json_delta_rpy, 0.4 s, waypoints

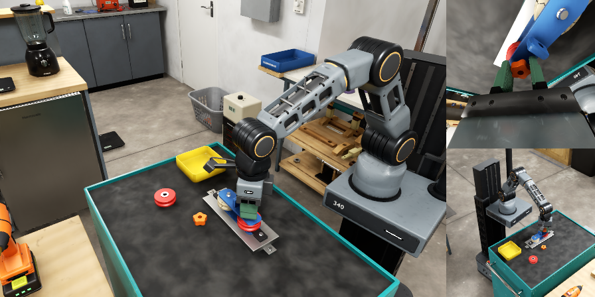R 537 -115 74, 0 0 -100, -82 -57 0, 32. Base. Camera 975 249 598, -59 -61 -54, -72 69 0

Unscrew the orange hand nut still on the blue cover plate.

{"arm": {"position": {"x": 0.1, "y": 0.2, "z": 0.0}, "rotation": {"roll": -0.1, "pitch": 0.0, "yaw": 29.0}, "grip": 0.50}}
